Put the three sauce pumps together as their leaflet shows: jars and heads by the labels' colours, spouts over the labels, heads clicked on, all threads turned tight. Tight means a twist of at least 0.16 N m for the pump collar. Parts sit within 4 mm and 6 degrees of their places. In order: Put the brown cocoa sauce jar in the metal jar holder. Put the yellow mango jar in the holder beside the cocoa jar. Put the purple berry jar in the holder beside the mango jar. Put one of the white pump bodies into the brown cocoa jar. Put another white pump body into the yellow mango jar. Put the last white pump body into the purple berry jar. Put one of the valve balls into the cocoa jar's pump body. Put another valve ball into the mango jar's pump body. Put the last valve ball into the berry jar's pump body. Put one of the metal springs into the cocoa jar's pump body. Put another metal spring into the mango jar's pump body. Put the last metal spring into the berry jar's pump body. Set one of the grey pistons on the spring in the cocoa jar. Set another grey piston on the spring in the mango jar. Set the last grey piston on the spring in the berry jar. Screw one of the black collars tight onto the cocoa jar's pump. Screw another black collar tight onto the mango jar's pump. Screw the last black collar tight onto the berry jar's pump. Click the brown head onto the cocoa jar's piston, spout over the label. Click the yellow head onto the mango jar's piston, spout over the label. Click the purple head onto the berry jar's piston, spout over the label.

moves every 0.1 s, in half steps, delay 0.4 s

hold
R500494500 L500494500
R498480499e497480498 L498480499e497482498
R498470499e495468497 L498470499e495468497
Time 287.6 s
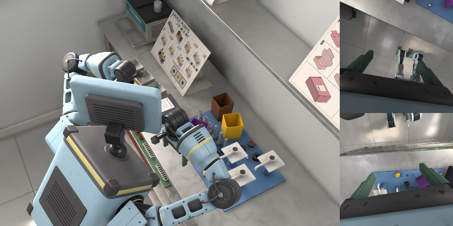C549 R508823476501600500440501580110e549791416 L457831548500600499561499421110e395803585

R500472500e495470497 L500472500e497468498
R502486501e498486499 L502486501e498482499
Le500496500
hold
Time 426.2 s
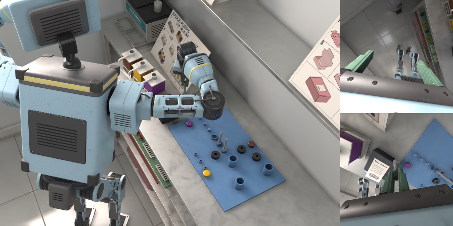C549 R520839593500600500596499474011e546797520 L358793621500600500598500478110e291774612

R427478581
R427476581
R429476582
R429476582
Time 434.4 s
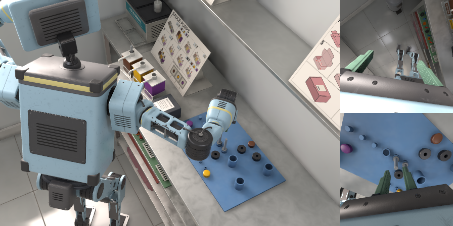C549 R565860539500600500596500473031e530797471 L358793621500600500598500478110e291774612

R503550502500496500500
R503554499500496500500
R501544498e502510504
R500526500e502510504
Re500504500
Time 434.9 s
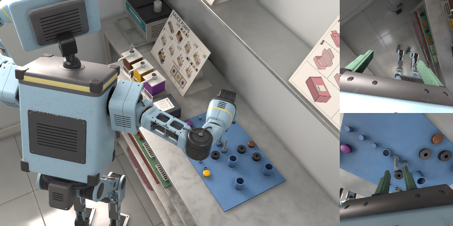C549 R565862539500600500596500473031e530797471 L358793621500600500598500478110e291774612

hold
R500500500500500500469
hold
R500500500
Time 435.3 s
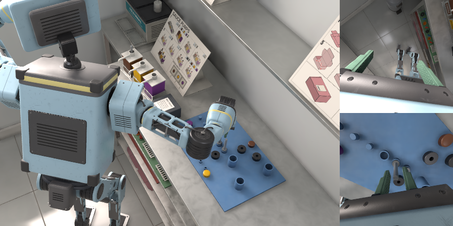C549 R566872539500600500597500475031e531799473 L358794621500600500598500478110e291775612

hold
hold
hold
R500472500
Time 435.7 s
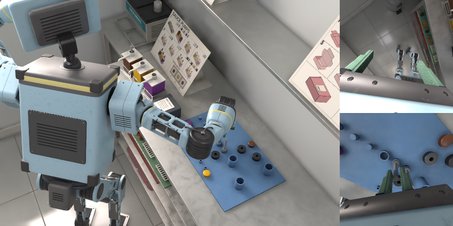C549 R566872539500600500597500475013e531798473 L358793621500600500598500478110e291774612

R498444503
R486428517
R470424535
R453432553e514502519
R442444565
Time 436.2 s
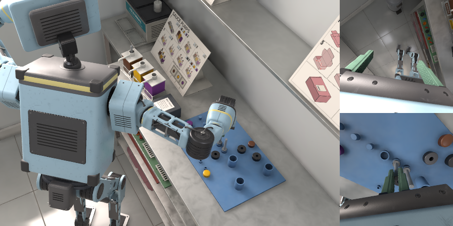C549 R565869539500600500597500475011e531798472 L359793621500600500598500478110e291774612

R437454573
R432464577
R431470579502502501500
R431474579
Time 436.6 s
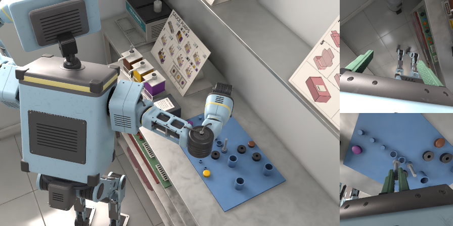C549 R559854546500600500597500475011e532797474 L358793621500600500598500478110e291774612

R431476579
R429478578
R429478578
R429478578
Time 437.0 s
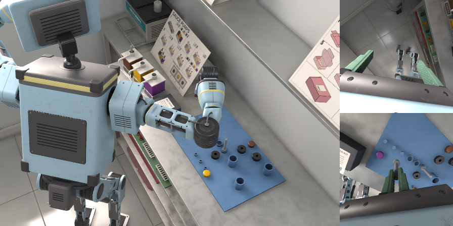C549 R544845562500600500597500474011e539796486 L358793621500600500598500478110e291774612

R430478581e513496607
R430478581500502500500e505490611
R429478578e497486606
R429478578
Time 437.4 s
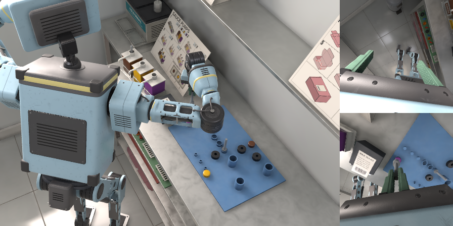C549 R529840579500600500597500474011e545796505 L358793621500600500598500478110e291774612

R429478578
R431480579
R430476581
R429476578e459482598
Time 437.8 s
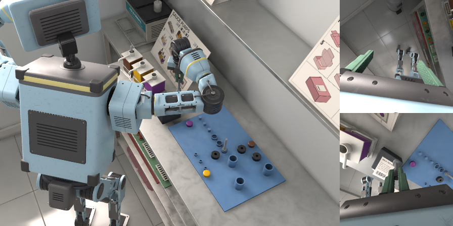C549 R511834599500600500596500473011e545794535 L359793621500600500598500478110e291774612

R429478578e453480593
R431478579e446480589
R431482579e438480586
R429488578
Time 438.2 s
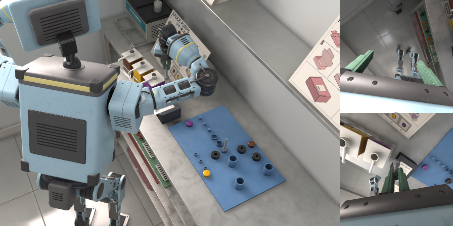C549 R497830614500600500596500473011e540793552 L359793621500600500598500478110e291774612

R433498576503502499500
R440508568
R459520547
R478528526
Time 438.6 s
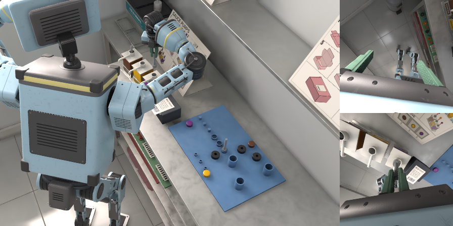C549 R482825631500600499596500474011e528788572 L358793621500600500598500478110e291774612

R492522509
R499508502
hold
hold
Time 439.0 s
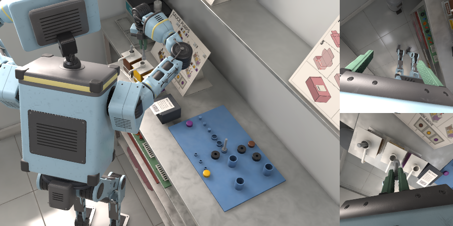C549 R469826645500600500596500473011e514788585 L358793621500600500598500478110e291774612

R499510502498500499505
R496520502
R496524502499500502500
R497524501
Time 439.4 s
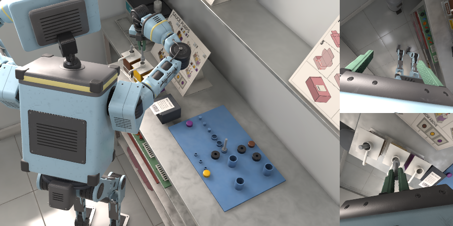C549 R468829646500600500596500473011e513789586 L358793621500600500598500478110e291774612

R501524498
R501528498
R500540500
R499552502
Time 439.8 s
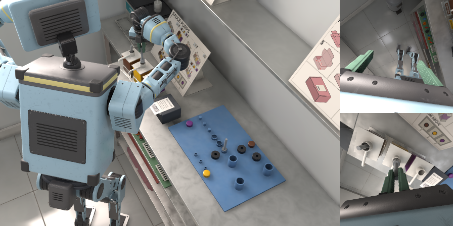C549 R467833647499600499596500473011e513791587 L358793621500600500598500478110e291774612

R500552500
R500544500
R500524500
hold
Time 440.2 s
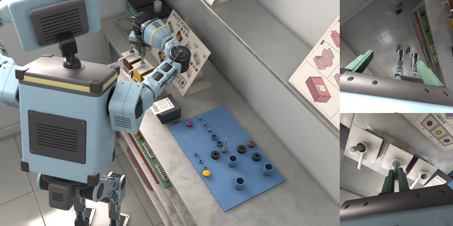C549 R467841647499600499596500473011e514794586 L358793621500600500598500478110e291774612

hold
R498500499500498500512
hold
R500500500500500500500
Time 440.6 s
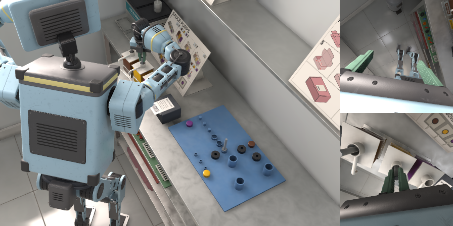C549 R467849647499600500596500472011e514799586 L358793621500600500598500478110e291774612

hold
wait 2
R500474500
R501446498
R507430493
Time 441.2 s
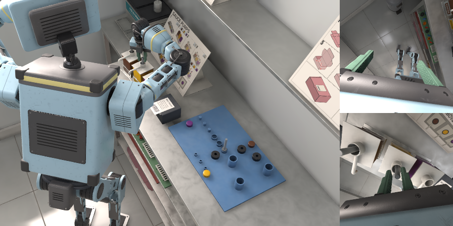C549 R467849647500600500596500473023e514799586 L358793621500600500598500478110e291774612

R519434479
R538446458
R555464438e554478447
R565482423
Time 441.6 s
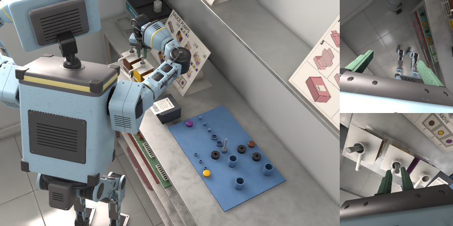C549 R467841646499600500596500473023e514796586 L358793621500600500598500478110e291774612

R569494418500500500508
R571506418
R571514418
R571516418497500501500
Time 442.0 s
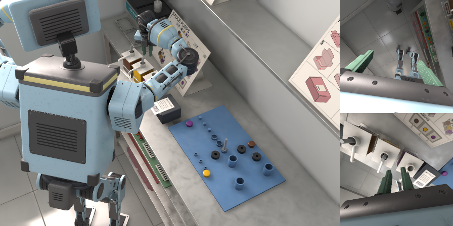C549 R477831636500600500596500473023e522790579 L358793621500600500598500478110e291774612

R569516418
R569518418
R571518418
R571516418
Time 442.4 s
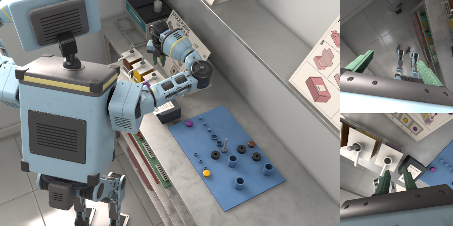C549 R492832618500600501596500473031e536792560 L358793621500600500598500478110e291774612

R570516419
R570516419
R570516419
R569518418
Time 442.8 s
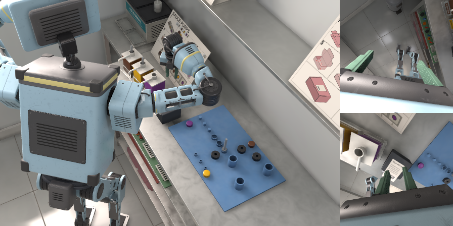C549 R508836600500600500596500473031e545795537 L358793621500600500598500478110e291774612

R569518418
R571518418e476504402
R571516418e469508405
R570516419e465504415
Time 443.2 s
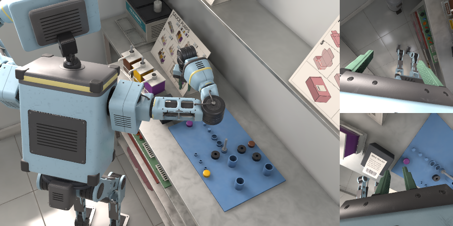C549 R524840582500600500596500473031e546796513 L358793621500600500598500478110e291774612

R570516419e464504424
R570516419
R570518419
R569524418
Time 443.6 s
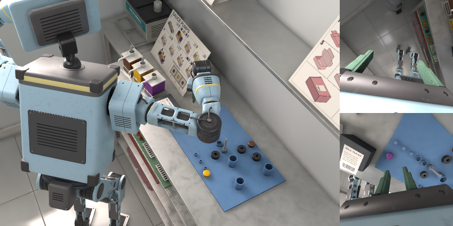C549 R539844564500600500596500473031e541797490 L358793621500600500598500478110e291774612

R569526418e468502457
R565532423e473506465
R560540432e479506474
R541544453e488504485
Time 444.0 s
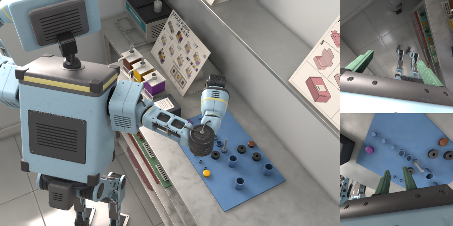C549 R555848547500600500596500473031e533797475 L358793621500600500598500478110e291774612

R523542472e496504495
R509524489
hold
hold
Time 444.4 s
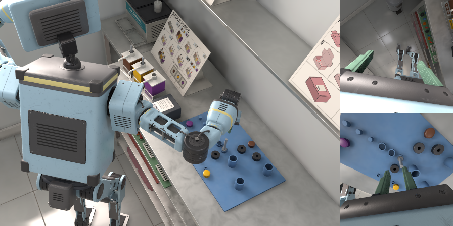C549 R568856531500600500596501473031e527798467 L358793621500600500598500478110e291774612

hold
R502526501500498500500
R503550502500496500500
R503556502
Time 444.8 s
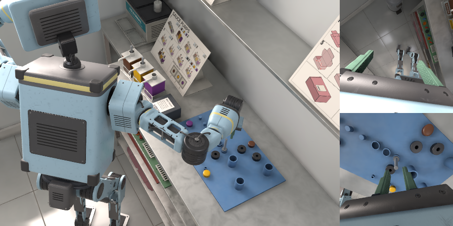C549 R570860529500600500596500473031e526798466 L358793621500600500598500478110e291774612

R502546501e504508505
R500526500e502512504
Re500504500
hold
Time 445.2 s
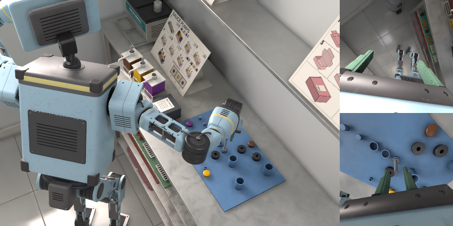C549 R571867529500600500597500475031e527798467 L358793621500600500598500478110e291774612

R500500500500500500469
hold
hold
hold
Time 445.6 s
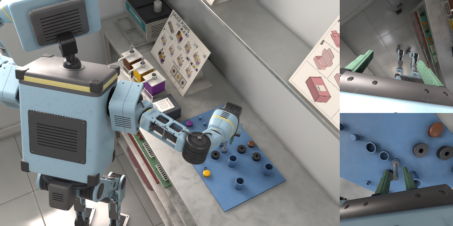C549 R571872529500600500597500474031e528800468 L358793621500600500598500478110e291774612

hold
hold
hold
hold
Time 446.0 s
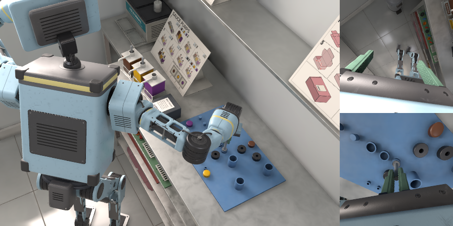C549 R571872529500600500597500474011e528799468 L358793621500600500598500478110e291774612

R500472500
R498444503
R486430517e496494495
R472426532e504498505
R458430549e509496511
R446440563e519494525
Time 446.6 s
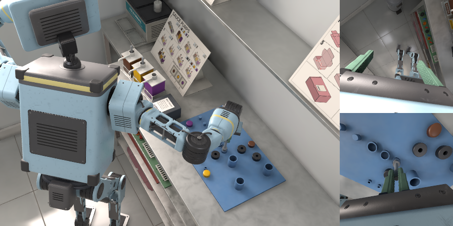C549 R571868529500600500597500474011e528799468 L359793621500600500598500478110e291774612

R437452569e523496530
R434460574e528498538
R433468576e533500551
R433472576500502500500e535498556
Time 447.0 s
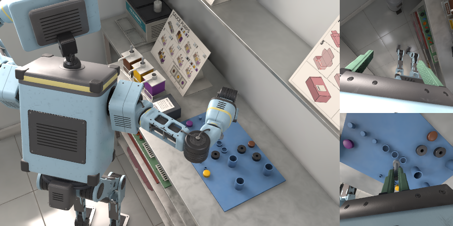C549 R563852537500600500597500474011e528798468 L358794621500600500598500478110e291774612

R433474576e535496564
R432476577e536500569
R430476576
R432476577
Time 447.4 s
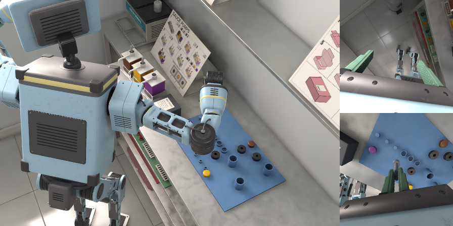C549 R549844553500600500597500474011e534797477 L358793621500600500598500478110e291774612

R430476576
R432474577
R433476576
R432476577
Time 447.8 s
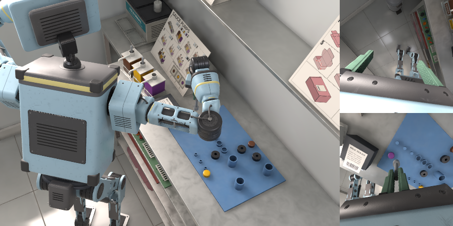C549 R534838570501600500596499474011e542796493 L359793621500600500598500478110e291774612

R432476577
R432476577e494484604
R431476574
R431476574502502501500
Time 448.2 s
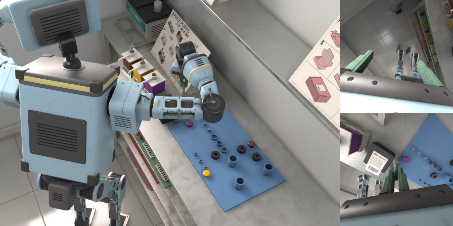C549 R519833586500600499596499474011e546795515 L358793621500600500598500478110e291774612

R432480577
R432484577
R435494572
R441506564
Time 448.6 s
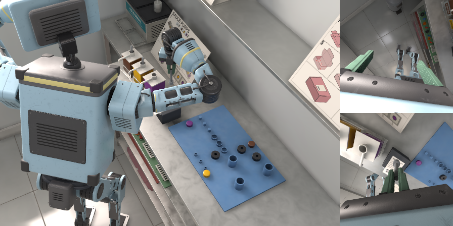C549 R503827603500600499596500474011e544793538 L358793621500600500598500478110e291774612

R459520544
R479528524
R493520510
hold
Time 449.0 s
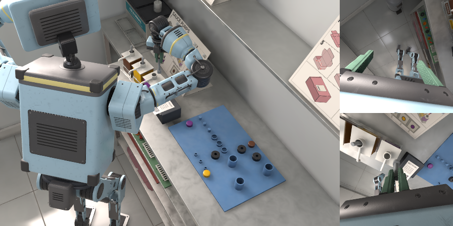C549 R489825619500600499596500473011e536790560 L358793621500600500598500478110e291774612

hold
hold
R497512498501500498505
R495524497
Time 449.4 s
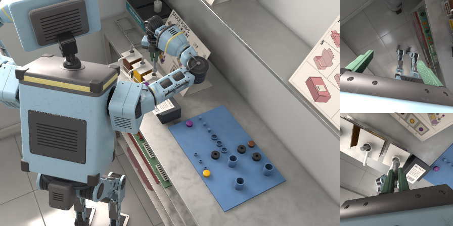C549 R484829624500600500596500473011e532792567 L359793621500600500598500478110e291774612

R497526498
R497524501e501502498
R500524500
R500528500
R500540500
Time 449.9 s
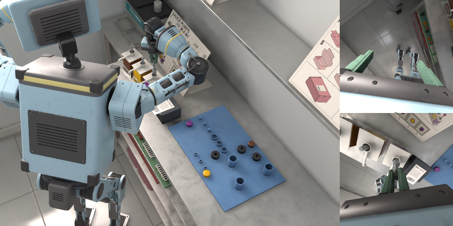C549 R484832624500600500596500473011e532793567 L358793621500600500598500478110e291774612

R500550500
R500552500
R498544499
R498524499
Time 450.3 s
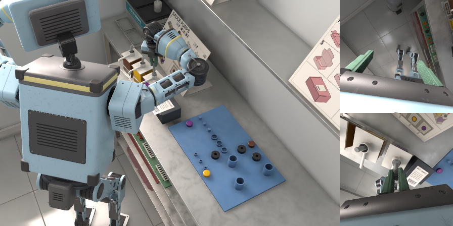C549 R483837624500600500596500473011e532795566 L358793621500600500598500478110e291774612

R500508500
hold
hold
R500500500500500500512
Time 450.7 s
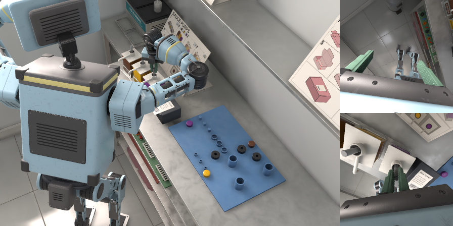C549 R483848624500600500596500473011e533799566 L358793621500600500598500478110e291774612

hold
hold
hold
hold
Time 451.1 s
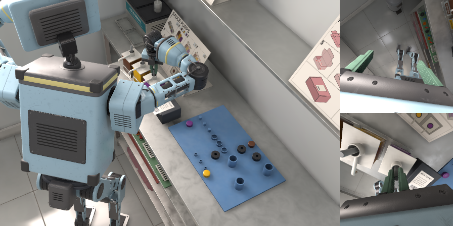C549 R483849624500600500596500473011e533800566 L358793621500600500598500478110e291774612

hold
R500470500
R503442499
R509432494500496500500
R521438483500490500500
R544452462500482500500
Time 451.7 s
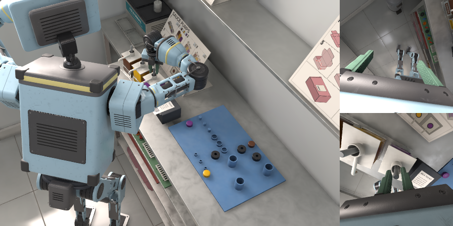C549 R483849624500600500596500473023e533800566 L358793621500600500598500478110e291774612

R565474442497474501500
R577496431497468501500
R582510427500466500537
R582520427500466500500
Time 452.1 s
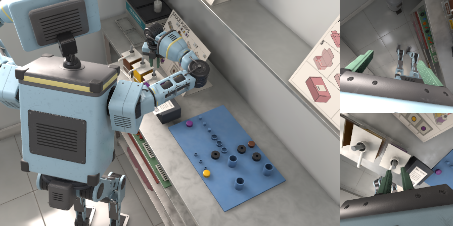C549 R486836622500600501597500476023e534795564 L358793621500600500598500478110e291774612

R580526426497466501500
R579530428497466501500
R581530429500466500500
R582530430500464500500
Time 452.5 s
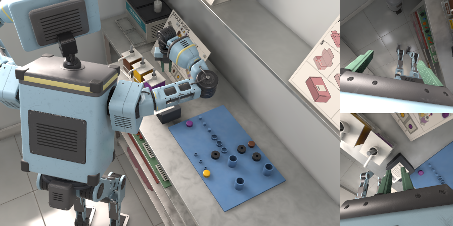C549 R502833608500600501600500499029e542795545 L359793621500600500598500478110e291774612

R582530427500464500500
R579530428500466500500
R581530429498466499500e484496415
R581530429498466499500e482500423
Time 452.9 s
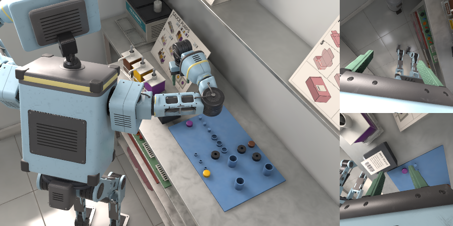C549 R519840593500600500597500524060e546797522 L358793621500600500598500478110e291774612

R581530429500466500500e477498430
R581530429500466500500e477498437
R582532427500466500500
R581530429500466500500
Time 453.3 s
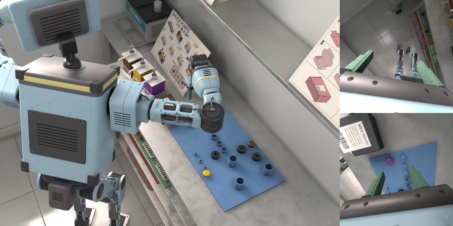C549 R537846577500600500587500549060e544796501 L358793621500600500598500478110e291774612

R580532426498464499500
R581532429498464499500
R581534429500466500500e491506482
R578540429500468500500
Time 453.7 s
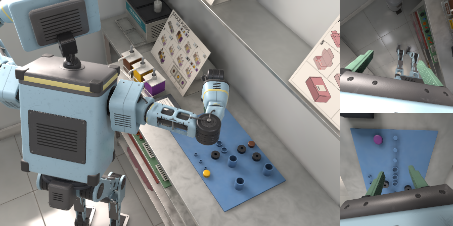C549 R556853561500600501572500569060e539796486 L358793621500600500598500478110e291774612

R576546433500468500500
R568556437498470499500
R560562446498474499500
R542558463498482499500e509516516
